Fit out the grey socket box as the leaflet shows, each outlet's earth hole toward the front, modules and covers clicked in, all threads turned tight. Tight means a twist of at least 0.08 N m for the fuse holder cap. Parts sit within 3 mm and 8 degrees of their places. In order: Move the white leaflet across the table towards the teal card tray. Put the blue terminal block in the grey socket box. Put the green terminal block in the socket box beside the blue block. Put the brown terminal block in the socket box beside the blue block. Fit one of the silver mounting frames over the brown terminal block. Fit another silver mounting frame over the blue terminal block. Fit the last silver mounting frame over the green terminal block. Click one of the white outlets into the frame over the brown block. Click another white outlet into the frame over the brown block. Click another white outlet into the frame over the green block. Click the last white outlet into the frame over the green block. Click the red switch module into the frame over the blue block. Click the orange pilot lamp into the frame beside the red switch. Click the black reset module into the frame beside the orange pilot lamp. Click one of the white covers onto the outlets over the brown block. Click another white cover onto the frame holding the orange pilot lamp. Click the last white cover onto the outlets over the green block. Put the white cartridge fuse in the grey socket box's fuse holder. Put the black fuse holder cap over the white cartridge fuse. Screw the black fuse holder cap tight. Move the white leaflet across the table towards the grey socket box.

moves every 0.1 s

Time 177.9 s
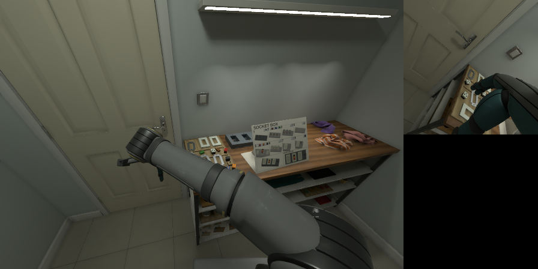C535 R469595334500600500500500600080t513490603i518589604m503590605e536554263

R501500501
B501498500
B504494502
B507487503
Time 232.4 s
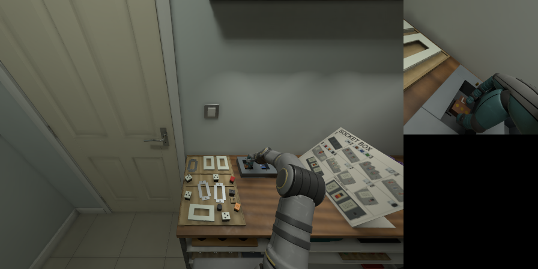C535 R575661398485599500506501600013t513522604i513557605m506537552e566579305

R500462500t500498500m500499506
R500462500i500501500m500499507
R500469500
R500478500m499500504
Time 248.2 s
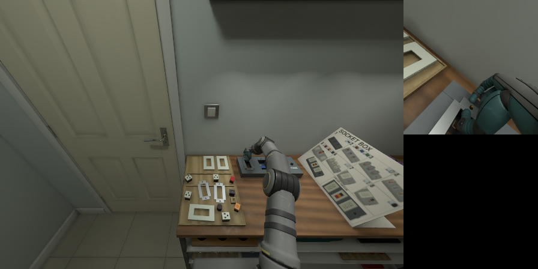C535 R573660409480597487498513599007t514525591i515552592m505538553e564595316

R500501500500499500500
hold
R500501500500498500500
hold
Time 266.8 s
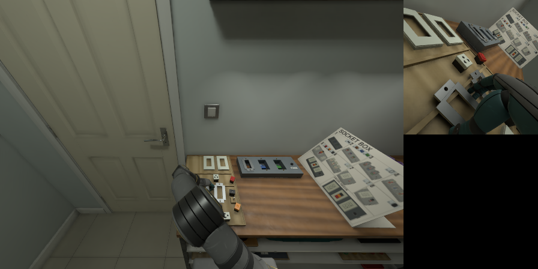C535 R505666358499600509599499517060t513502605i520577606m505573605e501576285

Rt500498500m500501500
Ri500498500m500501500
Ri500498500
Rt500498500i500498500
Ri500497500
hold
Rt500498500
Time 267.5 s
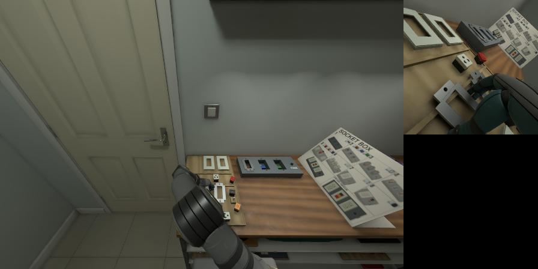C535 R505666358499600509598499517061t513499605i519572606m505573605e501576285

Ri500497500
hold
Rt500499500
Rt500499500i501497500
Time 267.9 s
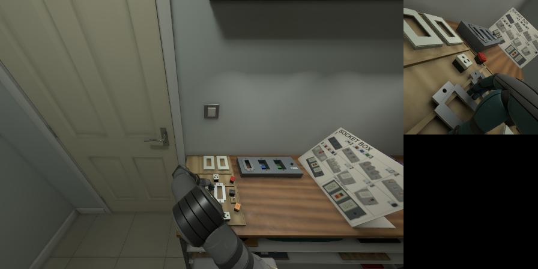C535 R505666358499600509598499517062t513497605i519570606m505573605e501576285

hold
Rt500499500i500496500
Ri500495500
Rt500499500i500495500
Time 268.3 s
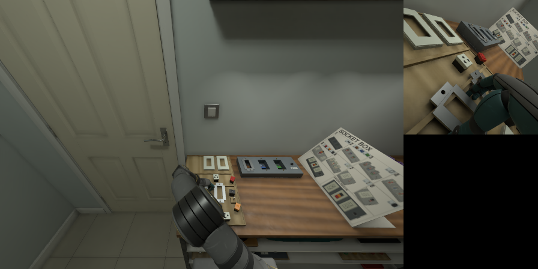C535 R505666358499600509599499517062t512495605i520566606m505573605e501576285

Rt500502500i500499499m500498499
Rt501512502i499496499m500495499
Rt501521502i499493499m500491499
Rt501522501i499490498m500491499
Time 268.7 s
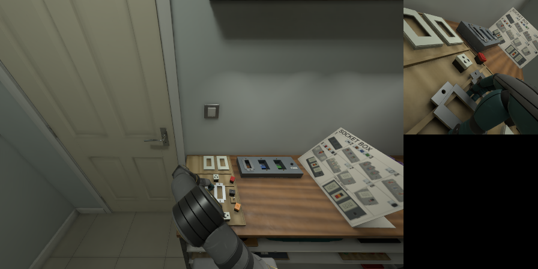C535 R505666358499600509598499517056t512499605i520567605m505569605e501576285

Ri499487498m500493499
Ri499486498
R501495500
R502488501
R507474505
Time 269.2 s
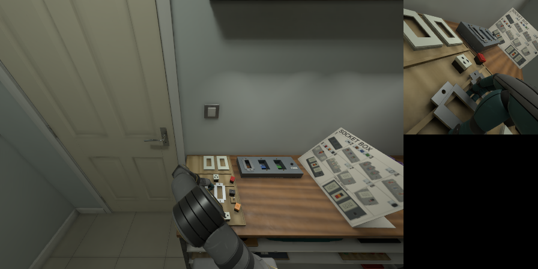C535 R506665358499600509598499517055t512499605i521566605m505568605e501575285

R514461511499501500500
R529453523498503500500
R544451534497505500500
R558459545497506500500
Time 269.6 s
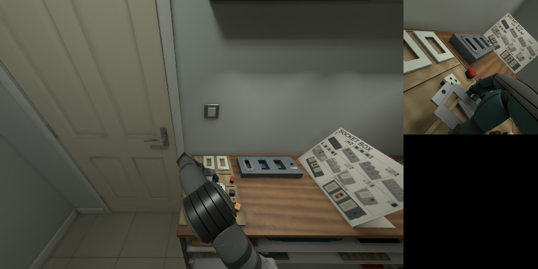C535 R513651365500600507599499515055t512499605i521566606m505568605e507571286

R565471551497507500500
R569484554497507500500
R569493554497507500500
R567498552497506500500
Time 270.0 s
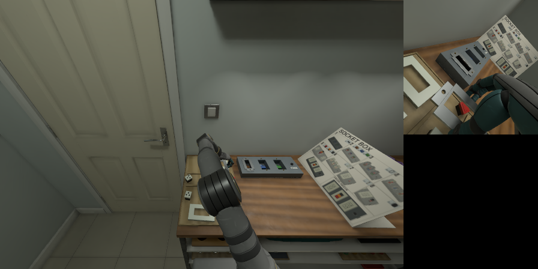C535 R535643382500600503600500506055t512499605i521566606m505568605e514577300

R563501549498506500500
R550508539499504500500
R536517528499503500500
R520518515t503519500
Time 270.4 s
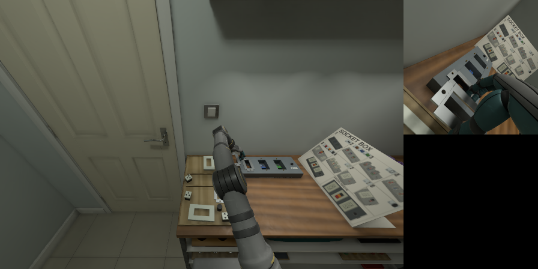C535 R553645396500600500600500501055t512499605i521566606m505568605e524590315

R509512507
hold
hold
hold
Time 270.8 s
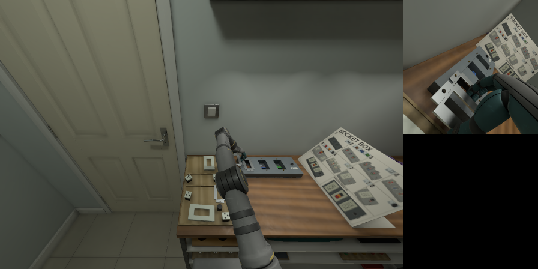C535 R555648398500600500600500500055t513499605i521566606m505567605e526594317

hold
B500494500
B500481500
B500465500
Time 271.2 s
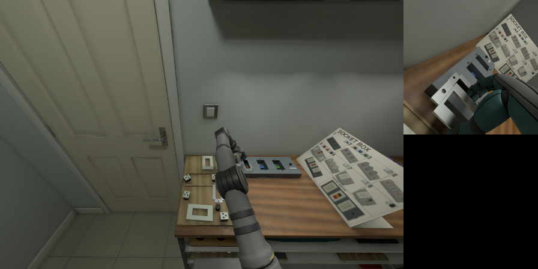C535 R556648398501600500600499500055t513499605i521566606m505567605e525593317

Rt500519501 B499452500
B499443499
B499439499
B500440499
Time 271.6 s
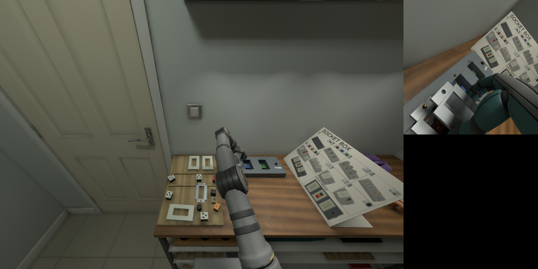C535 R555648398500600500600500500055t512499605i521566606m505567605e523593317

B500446500
B500457500
B500472500
B500488500
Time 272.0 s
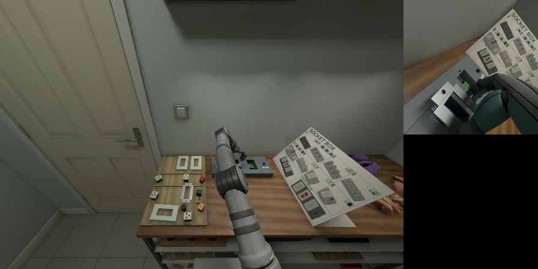C535 R555648398500600500600500500055t512499605i521566606m505567605e524594317

hold
hold
hold
hold
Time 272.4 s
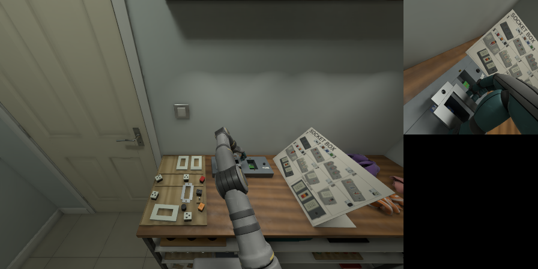C535 R555648398500600500600500500055t512499605i521566606m505567605e526593317

R503508500
R504516500
R504516500
R502509500
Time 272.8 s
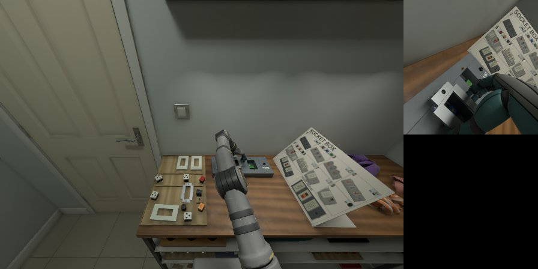C535 R556652398500600500600500500055t512499605i521566606m505567605e526595317

hold
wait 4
Rt502519501
R502499500
hold
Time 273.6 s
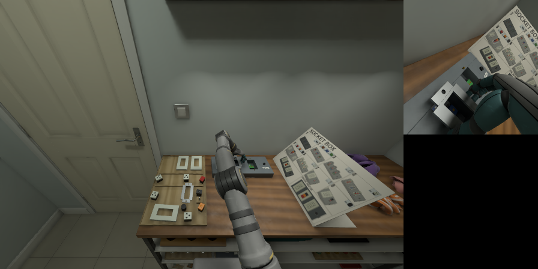C535 R556653398500600500600500500055t513499605i521566606m505567605e526595317

hold
hold
hold
R503505500500501501500
R505510500499503501500
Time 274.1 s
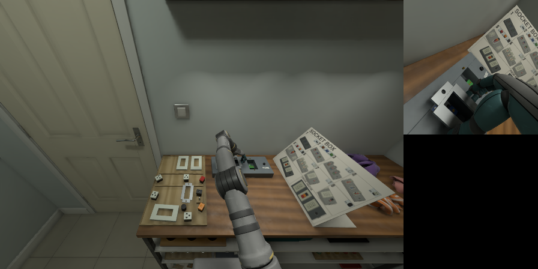C535 R557653398500600500600500500055t513499605i521566606m505567605e526595317

R506513501
R504511501
R502508500
R501505500
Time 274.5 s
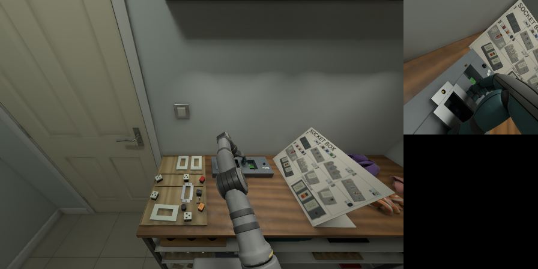C535 R558657398500600499600500497055t513499605i521566606m505567605e527598319

hold
hold
Rt502514501i499491499m500496499
Rt501505501i500497500m500499500
R500501500t500499500i500501500m500501500
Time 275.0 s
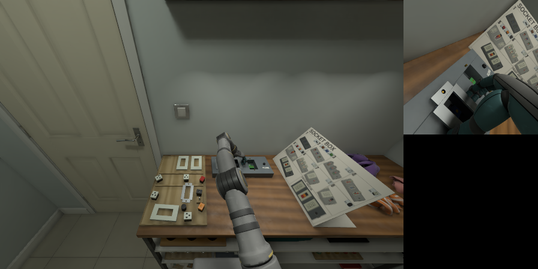C535 R558657398500600499600500497056t513498605i520566605m505567605e527598319

R501499500i500502500m500502500
R500492500t500499500i500503500m500502500
R499483500500497501500t500499500i500503500m500503500
R494469499500490500500
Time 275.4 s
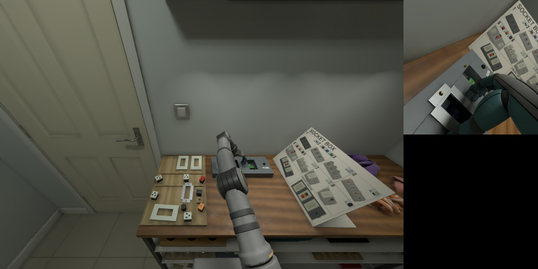C535 R558655398499600499600501498060t513496605i521569605m505570605e527597318

R487462499499481500500t500499500i500507500m500508500
R478467498499469500500i500509500m500508501
R470479497499460500500t500501500
R464491495499454500500t500503500m500503500
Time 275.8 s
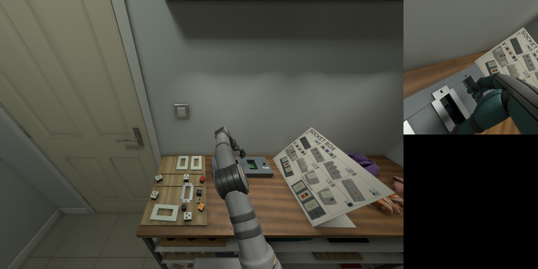C535 R551644398500600498596501528069t513495605i521577606m505578606e523584311

R460496494499451499500t500504500
R457499492499451499500
R456499490499450499500
R454500487499451499500t500501499
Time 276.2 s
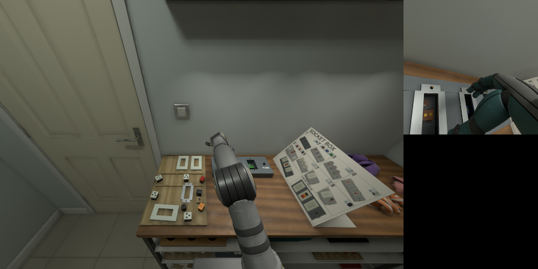C535 R537644395503600497565500576066t513499605i521578605m505579605e523572300

R453499485500450500500
R452500482500451500500
R453499479500451500500
R453499476500451499500
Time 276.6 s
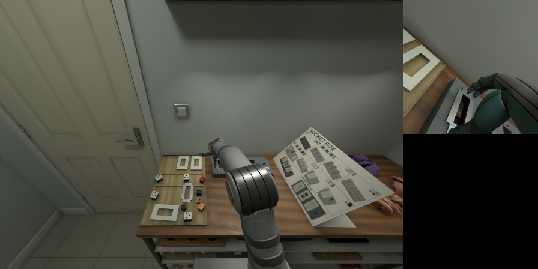C535 R521644389505600499512500599066t513500604i521578605m505579605e529565293

R453499473500450499500
R454499470500450499500
R455499468500450500500
R457499465500451500500
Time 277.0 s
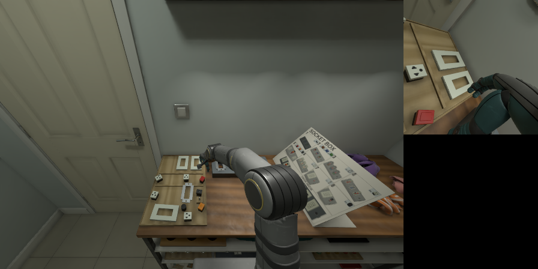C535 R505644380507600503455500589066t513500604i521578605m505579605e538562290

R458501463500451500500
R460508460500450501500
R463518458499450501500
R468529459499453501500
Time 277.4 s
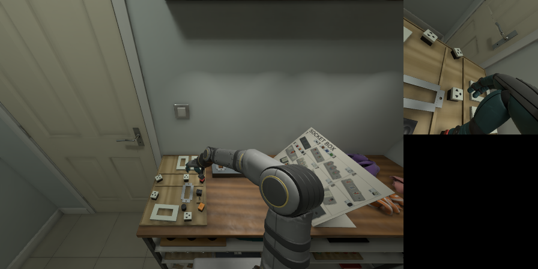C535 R491646367505600508413501550066t513500604i521578605m505579605e547563292

R473537463499458501500
R481534471500468501500
R488526480500478501500
R495514489500488501500
